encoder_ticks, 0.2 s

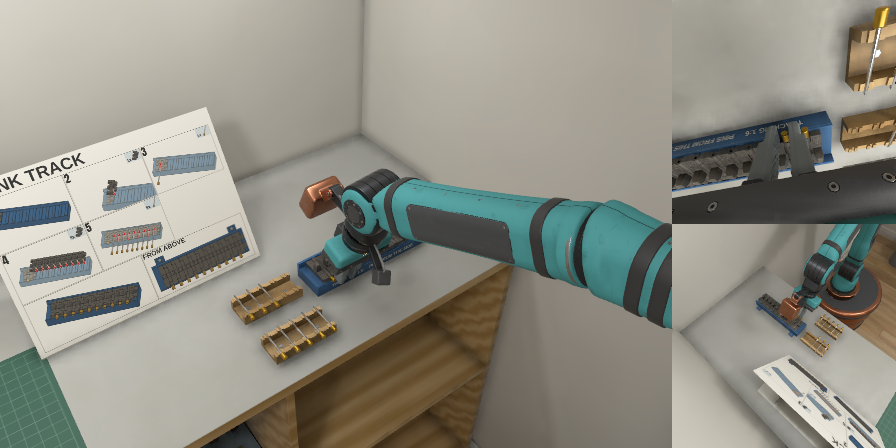R joints -21 -1 113 -2 48 5, 656 225 36, 32 10 -94, -30 95 0, 12. Camera -109 496 824, 73 -24 -64, -32 -95 0
1807,2037,3338,2031,2593,2101,12

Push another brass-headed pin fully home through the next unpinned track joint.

1805,2025,3339,2030,2601,2103,21
